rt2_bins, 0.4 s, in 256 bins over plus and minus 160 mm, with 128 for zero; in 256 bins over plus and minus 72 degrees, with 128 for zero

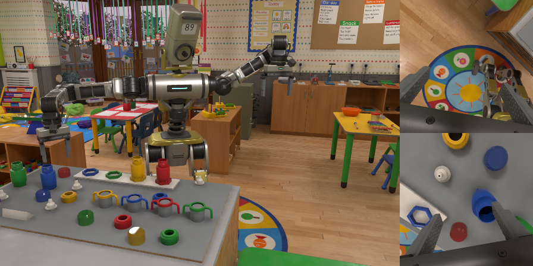R 321 -527 143, 0 1 -100, 46 -89 0, 78. L 337 386 370, 0 0 -100, 0 -100 0, 110. Base. Camera 1593 -222 571, -94 20 -27, 21 98 0

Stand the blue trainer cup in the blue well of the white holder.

0 124 99 117 128 128 125 75 128 128 128 128 128 128 0 128 128 128
